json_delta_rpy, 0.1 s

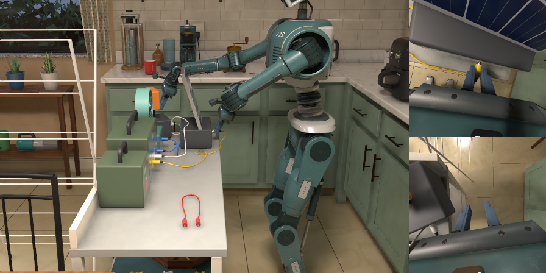R 638 -392 911, 41 -10 -91, 17 -97 18, 30. L 362 -150 856, 41 -21 -89, 3 -97 24, 14. Base. Camera 417 1870 1494, 0 -95 -31, -100 0 0

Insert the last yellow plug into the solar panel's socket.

{"left": {"position": {"x": 3.1, "y": 0.1, "z": 0.5}, "grip": 0.00}, "base": {"forward": -0.3, "left": 0.0, "turn_left": 0.0}}
